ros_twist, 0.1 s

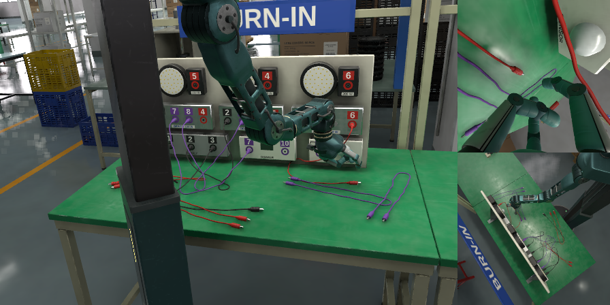R 590 135 74, 69 -13 -71, 70 -13 71, 37, tips 0 30 106, 22 13 153, -22 13 152. Base. Camera -232 -895 676, 32 87 -39, 93 -37 -7

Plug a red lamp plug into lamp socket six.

twist: {linear: {x: -0.001, y: -0.001, z: -0.061}, angular: {x: 0.00, y: 0.00, z: 0.00}}
gripper: {position: 0.037}
thumb: {thumb_x: 0.000, thumb_y: 0.000, thumb_z: 0.000}
index: {index_x: 0.000, index_y: 0.000, index_z: 0.000}
middle: {middle_x: 0.000, middle_y: 0.000, middle_z: 0.000}
cmd_vel: {linear: {x: 0.000, y: 0.000}, angular: {z: 0.00}}
